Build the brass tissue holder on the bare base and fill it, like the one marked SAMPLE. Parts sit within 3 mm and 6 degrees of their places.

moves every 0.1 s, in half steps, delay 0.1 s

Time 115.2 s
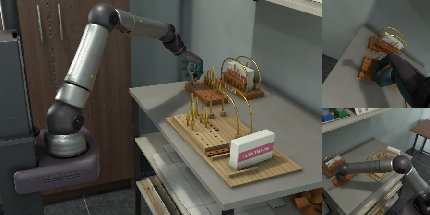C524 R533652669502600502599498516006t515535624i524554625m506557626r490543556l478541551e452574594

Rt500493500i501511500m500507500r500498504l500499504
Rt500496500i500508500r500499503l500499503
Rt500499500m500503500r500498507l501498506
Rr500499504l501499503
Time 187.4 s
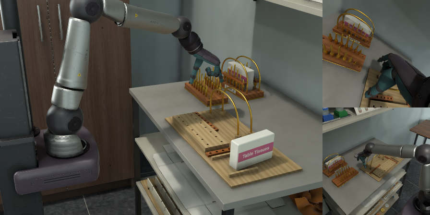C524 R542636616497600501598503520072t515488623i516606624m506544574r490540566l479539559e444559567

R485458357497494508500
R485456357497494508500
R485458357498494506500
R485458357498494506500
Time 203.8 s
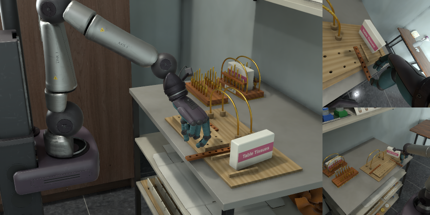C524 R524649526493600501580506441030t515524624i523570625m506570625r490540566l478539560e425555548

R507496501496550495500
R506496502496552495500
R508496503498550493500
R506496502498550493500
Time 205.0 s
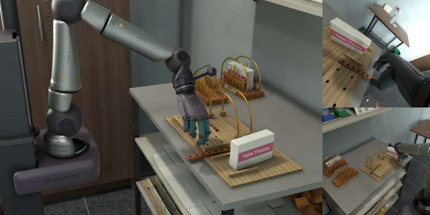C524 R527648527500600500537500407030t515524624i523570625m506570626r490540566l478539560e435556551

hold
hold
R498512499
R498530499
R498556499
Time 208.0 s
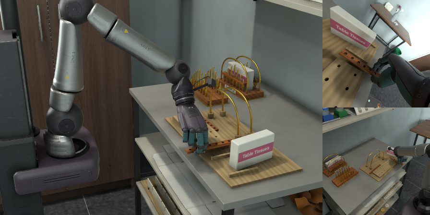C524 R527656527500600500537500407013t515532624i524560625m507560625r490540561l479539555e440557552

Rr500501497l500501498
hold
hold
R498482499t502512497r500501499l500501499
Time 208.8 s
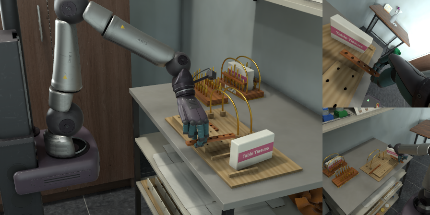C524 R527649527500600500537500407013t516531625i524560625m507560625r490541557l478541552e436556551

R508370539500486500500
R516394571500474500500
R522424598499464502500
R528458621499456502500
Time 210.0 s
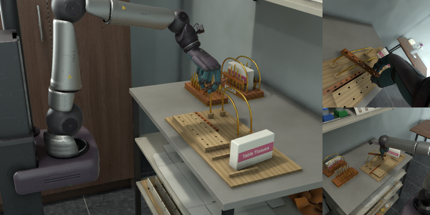C524 R539626575499600498584500446013t516531625i524560625m506560625r490542556l478542551e434556553

R531498633500450500500
R531498633502450501500
R531498633502450501500
R531498633502450501500
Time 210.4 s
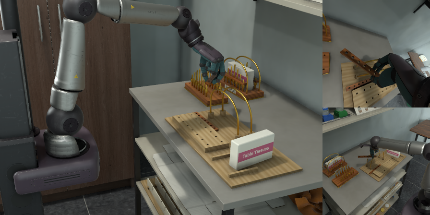C524 R544626596498600498595501470013t516532625i524560625m506560625r490542556l478542551e441557557

R532498631500450500500
R532498631500450500500t500513496i499495499r500501499
R532496631500450500500
R532496631500450500500
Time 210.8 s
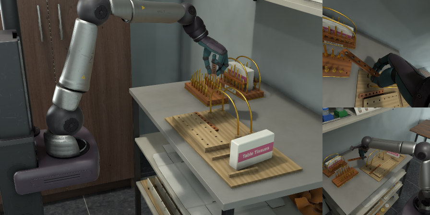C524 R549626617498600497600502497013t516532625i524561626m506560625r490542556l478542551e450560563

R532498631502450501500
R530500627502452501500
R529506619502454501500
R523526594502464501500
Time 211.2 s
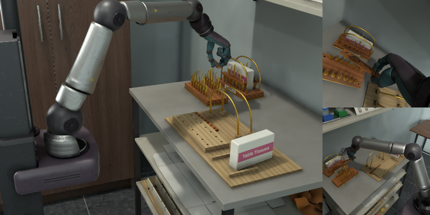C524 R554626638498600496597503523013t516532624i523561626m506560626r490543556l478542551e461566571

R516544568501474498500
R509544537501484498500
R504530518501492498500
R502514504
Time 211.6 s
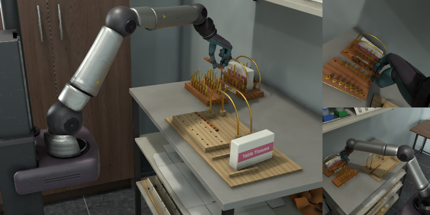C524 R557632649499600496593503537013t516532624i523561626m506560626r490543556l478542551e469573576

hold
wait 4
R498498496
hold
hold
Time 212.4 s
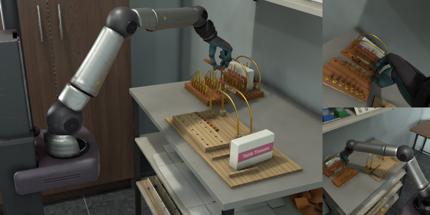C524 R557633649499600496592502538013t516532624i523561626m506560626r490543556l478542551e469573577

R498498496
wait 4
R500498497
hold
hold
R501500496504496501500
R501502496506492502500
R501504496508492503500
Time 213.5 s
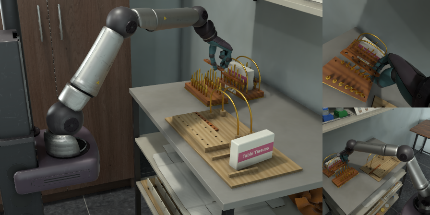C524 R557633649499600497592502539013t516532624i523561626m506560626r490543556l478542551e469573576

R500508497506492502500
R500512497
R500516497
R498516499
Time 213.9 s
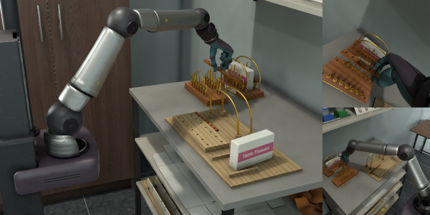C524 R558635649498600500591502542013t516532624i523561626m506560626r490543556l478542551e470573574

R498518499
R498518499
R498518496
R498516496
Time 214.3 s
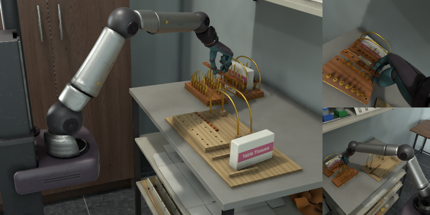C524 R558638649498600500590502543013t516532624i523561626m506560626r490543556l478542551e471573574

R498514496
hold
hold
R498500499
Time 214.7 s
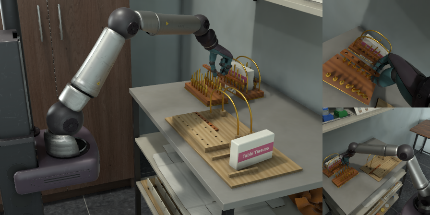C524 R558640649498600500590502543013t516532624i523561626m506560626r490543556l478542551e471573574

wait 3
R500502497501500498500
R498508496502500497500
R498516496
R498522496502500497500t499512496i500494498
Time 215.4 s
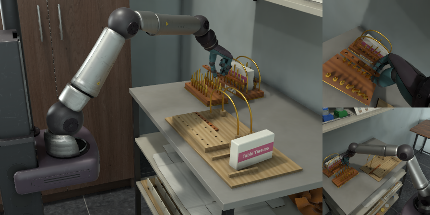C524 R558641649498600500590502543013t516532624i523561626m506560626r490543556l478542551e471573574

R498526499
R498528499
R498528499
R500526497
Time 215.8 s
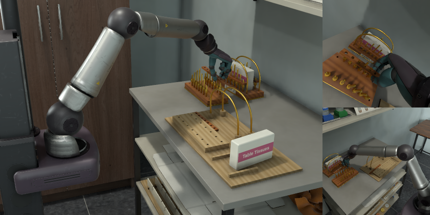C524 R558645649499600501591500543013t515532624i524560625m506560626r490543556l478542551e471573575

R500526497
R500524497t501509498i499496499m500495498
R498518499t500503499i500499499m500498499
Rt500499500i500501500m500501500
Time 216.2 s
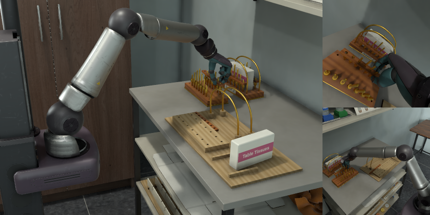C524 R558649649500600501590500543013t515532624i524560625m506560626r490543556l478542551e471574575

R498504496t500497500i500503500m500503500
Rt500495500i500505500m500505500
Rt500493500i500507500m500508500r500498504l501498503
R500498497t500496500r500499504l500499502
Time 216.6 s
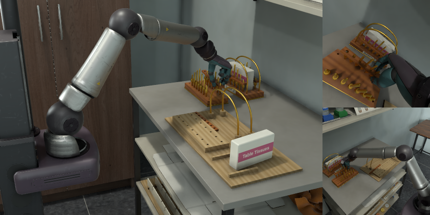C524 R558651649500600501590500543020t515528624i524563625m507563626r490543556l478542551e472574576

Rt500499500m500503500r500498507l501498505
Rl500499503
Ri499500500r500500504
R498498499500502500500r500500502l500500502
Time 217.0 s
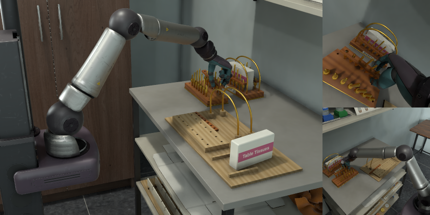C524 R558651649500600501590500543029t515525624i524569625m507569626r490540563l478540556e472574576

R498496499500504500500r500500502
R500494497500506500500r500500502
R500494497500506500500l501500502
Rr500500501
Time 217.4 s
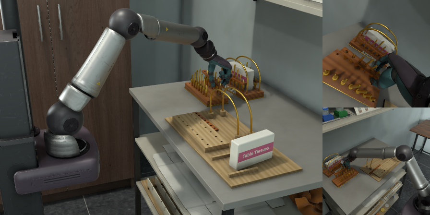C524 R558651649499600501591500541028t515525624i523569625m507569626r490540565l478540557e471574576

hold
hold
Rt500505500i500495500m500494499
hold
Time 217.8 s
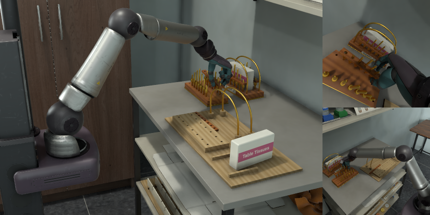C524 R558650649499600501592500539028t515525624i523569625m507568626r490540566l479539559e471574576

Rt500505500i500495500m500494500
Rt500504500i500495500m500495500
Rt500504500i500495500m500495500
Rt500499500i500495500m500499500
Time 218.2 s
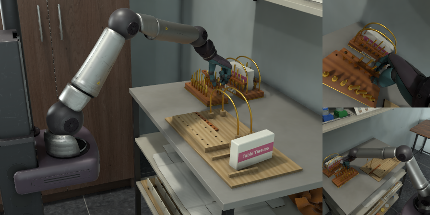C524 R558650649499600501592500539016t515530625i524562626m507561626r490540566l479539559e471574576

Rt500502500i500498500m500499500
Rt500507498i500498499m500497499r500500499
Rt501512497i499497498m499495498r500500497l500500497
Ri499496498
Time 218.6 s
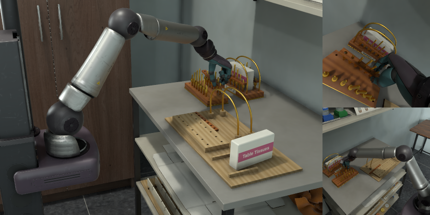C524 R558650649499600501592500539015t515531625i524560626m507560626r490540566l479539559e471574576

Ri499495499m499494498r500500497
Rr500500497l501501498
Rm500495498l501501498
Rr500500497l501501498
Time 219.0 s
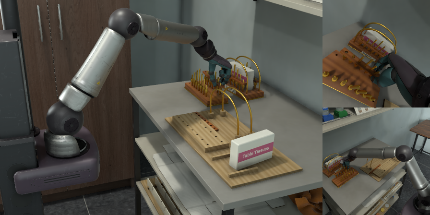C524 R558650649499600501592500539014t515531625i523560626m506560626r490540562l479540555e471574576

Rl500500498
Rr500501497l500500498
hold
Rr500501498l500501498
hold
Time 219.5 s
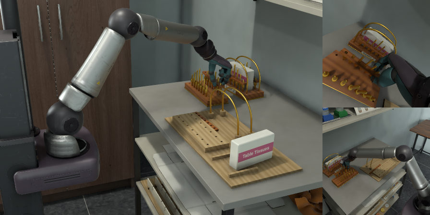C524 R558650649499600501592500539014t515531625i523560626m506560626r490541558l479541552e471574576

Rt500510497r500501498
hold
hold
R498498499497502498500t501512497i499494498m500494498r499501499
R498500499492502497500
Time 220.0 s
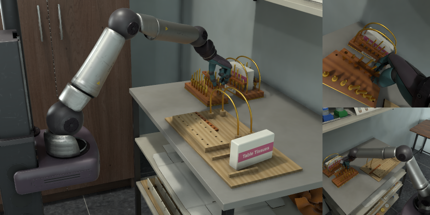C524 R558650649499600501592500539014t515531624i523560626m506560626r490542556l478541551e471574576

R497500500491502495500m500494497
R499502502488500496500t500509498i500495499m500495498
Rt500503499i500498499m500498499
R498502499492500497500t500499500i500501500m500501500
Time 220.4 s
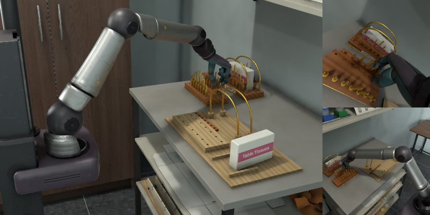C524 R558650649502600496592500539014t515531625i524560626m507560626r490543556l478541551e470575579

Rt500497500i499504500m500504500
Rt500496500i500506500m500506500
Rt500493500i500508500m500509500r500498504l500500503
Rt500497500i500505500m500506500r500499504l500499503
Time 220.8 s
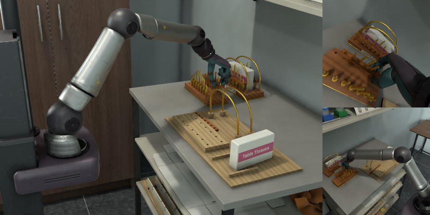C524 R558651649503600493592500539022t515527625i523565626m507565626r490543556l478542551e470575580

Rm500502500r500498507l501498506
hold
R500496497r500500504l500500503
R500486497r500500502l500500502
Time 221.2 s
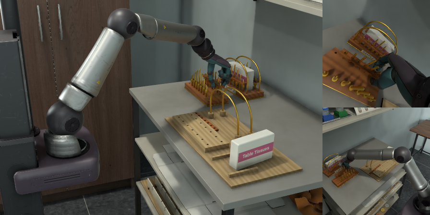C524 R558651649503600493592500539028t515525625i523568626m507568626r490540563l479539557e470575580

R500470497r500500502
R500446497
R497428498l501500501
R497428498r500500501
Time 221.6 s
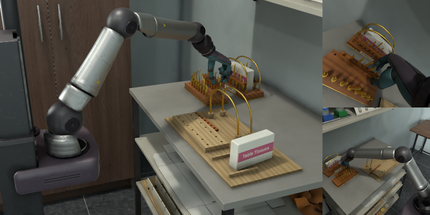C524 R558646649503600493592500539028t515525625i523568626m507568626r490540565l478539559e469574579

R497440498
R500462497
hold
R500492497
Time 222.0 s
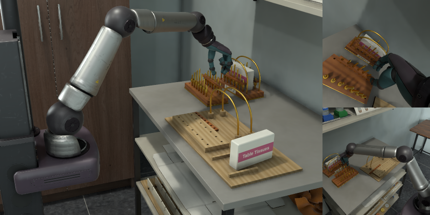C524 R558637649503600493592500539028t515525625i523568626m507568626r490540566l479540559e468573578

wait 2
Rt500499500i500502500m500500499
Rt500491501i499511502m499492494
Rt500478501i496524501m498481478
Rt500469499i496531498m499476461
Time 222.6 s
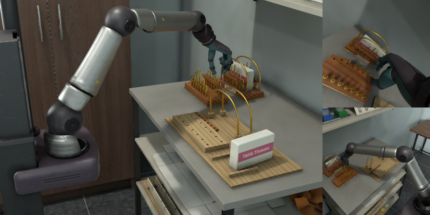C524 R558637649503600493592500539031t515523625i523572626m506566624r490540566l479540559e468573578

Rt500472497i494525496m501485459
Ri495514497m501495476
Rm501499490
Rm500500495
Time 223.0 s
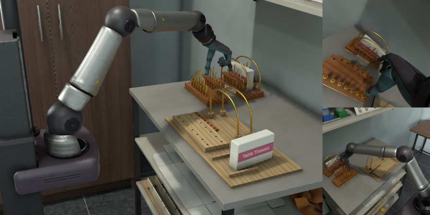C524 R558637649503600493592500539068t515491624i517604624m506543579r490540566l479540559e468573578

hold
hold
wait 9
R498498496
R493494479
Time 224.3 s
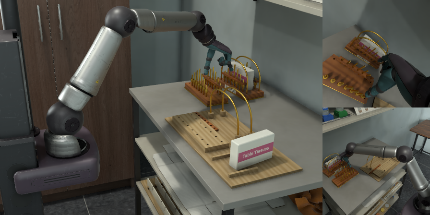C524 R558637649503600493592500539071t515488623i515605624m506543574r490540566l479540559e468573578

R486490459500502503500
R475484425501502506500
R465478395501502508500
R458474371501502508500
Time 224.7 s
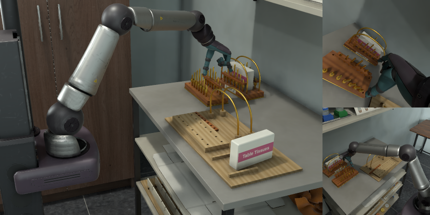C524 R556636642501600493592501538071t515488623i515605624m506543574r490540566l479540559e466570575

R454472360500504510500
R454472358500504510500
R455472356500504510500
R455472356500504510500
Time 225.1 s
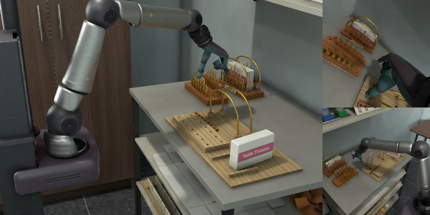C524 R549632621496600494593506536071t515488623i515605624m506543574r490540566l479540559e456562562

R453470355500504510500
R452470356500504510500
R452472356500502510500
R452472356500502510500
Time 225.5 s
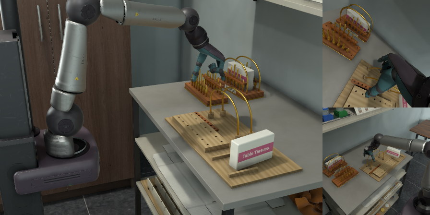C524 R542627599491599494593510534071t515488623i515605624m506543574r490540566l479540559e444557553

R454474358500502510500
R458482366500504510500
R461500378500504510500
R470538411
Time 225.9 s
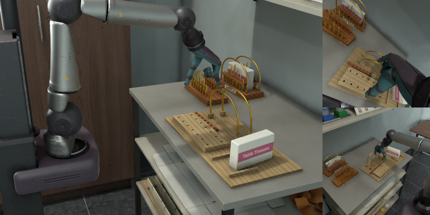C524 R535624577486599494593515533071t515488623i515605624m506543574r490540566l479540559e433555548

R480578444
R491614473
R497632488
R496634495
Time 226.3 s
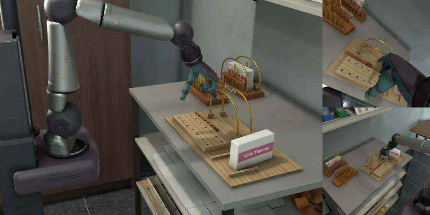C524 R532636568484598495593517532071t515488623i515605624m506543574r490540566l479540559e431555548

R497620498
R497586500
R498550499
R498522499
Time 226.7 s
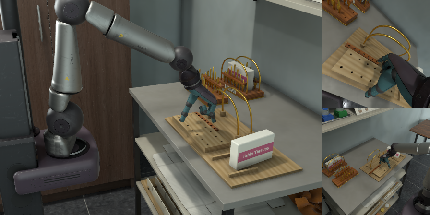C524 R531653568483598494593518532071t515488623i515605624m506543574r490540566l479540559e438556548

hold
hold
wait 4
R499500502
hold
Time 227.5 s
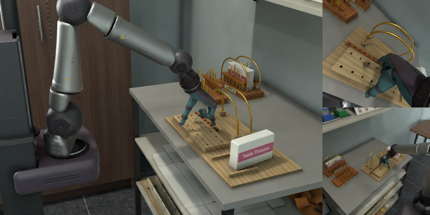C524 R531655568484598494593517532071t515488623i515605624m506543574r490540566l479540559e439556548

hold
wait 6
R498502496
R499506494
R499510494
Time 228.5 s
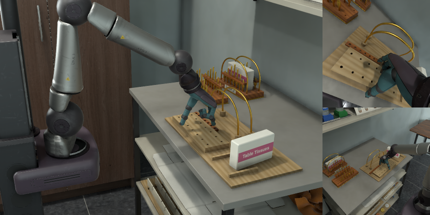C524 R531655568484598494593517532071t515488623i515605624m506543574r490540566l479540559e439556548

R499512494
R498512496
R498510499
R498506499
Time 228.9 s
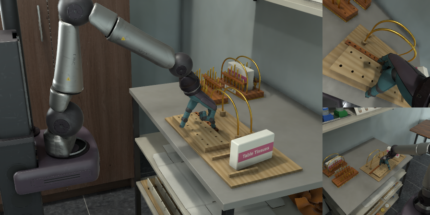C524 R531657568483598494593518532071t515488623i515605624m506543574r490540566l479540559e440556548

R498504499
hold
hold
R498502499
hold
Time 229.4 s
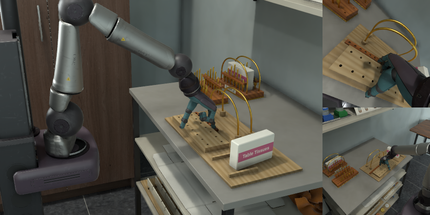C524 R532658568484599495593517532071t515488623i515605624m506543574r490540566l479540559e440556548

R497502500
R494502511
R488502521
R484502533i501501500
R480502542
R479502547
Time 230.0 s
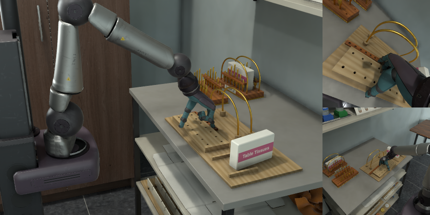C524 R531658570484599495593517532071t515488623i514606623m506543574r490540566l479540559e440556548

R478502548
R476502547i502499500
R478502544
R483502535
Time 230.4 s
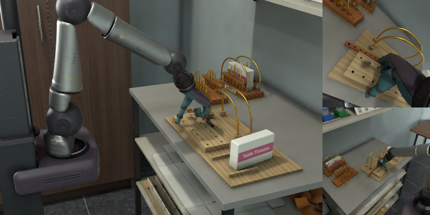C524 R528658577484599495593517532071t515488623i514606623m506543574r490540566l479540559e438556549

R488502521i502501500
R491502511
Ri502503499
hold
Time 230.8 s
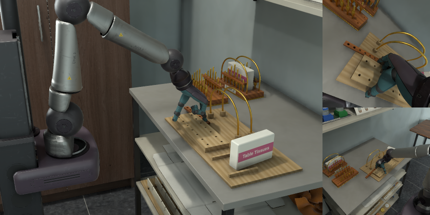C524 R526658581484599495593516532071t515488623i516605624m506543574r490540566l479540559e437556550

R497502500
Ri500502499
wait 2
Ri500503499
hold
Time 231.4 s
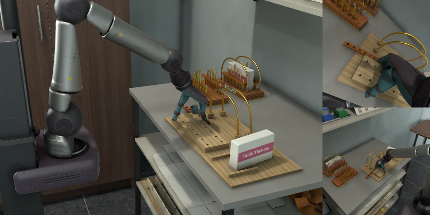C524 R526658582484599495593517532070t515488623i516604624m506543574r490540566l479540559e437556550

Ri500503499
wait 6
Ri501500500
Ri500499500
R498500499
